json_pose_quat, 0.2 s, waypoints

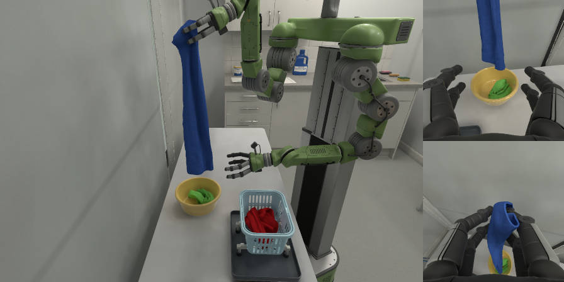R 593 -80 760, 90 -11 -42, -15 -99 -7, 0, tips 19 -5 148, 18 8 147, -18 6 148, -18 -8 149. L 464 -5 230, 84 -49 -23, -52 -85 -9, 110, tips 19 63 146, 18 -63 146, -18 -63 147, -18 63 146. Base. Camera 904 804 821, -36 -82 -45, -91 41 -2
{"right": {"position": [0.593, -0.080, 0.760], "rotation": [0.011, 0.840, -0.082, 0.537], "gripper": 0.000, "thumb": [0.019, -0.005, 0.148], "index": [0.018, 0.008, 0.147], "middle": [-0.018, 0.006, 0.148], "ring": [-0.018, -0.008, 0.149]}, "left": {"position": [0.464, -0.005, 0.230], "rotation": [0.135, 0.746, -0.241, 0.606], "gripper": 0.110, "thumb": [0.019, 0.063, 0.146], "index": [0.018, -0.063, 0.146], "middle": [-0.018, -0.063, 0.147], "ring": [-0.018, 0.063, 0.146]}, "base": [0.000, 0.000, 0.000]}

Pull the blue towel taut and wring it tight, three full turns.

{"right": {"position": [0.593, -0.079, 0.760], "rotation": [0.007, 0.840, -0.075, 0.537], "thumb": [0.019, 0.034, 0.116], "index": [0.018, -0.042, 0.102], "middle": [-0.018, -0.047, 0.098], "ring": [-0.018, 0.046, 0.098]}, "left": {"rotation": [0.136, 0.742, -0.242, 0.610], "gripper": 0.111, "thumb": [0.019, 0.064, 0.147], "middle": [-0.018, -0.064, 0.147], "ring": [-0.018, 0.064, 0.146]}}
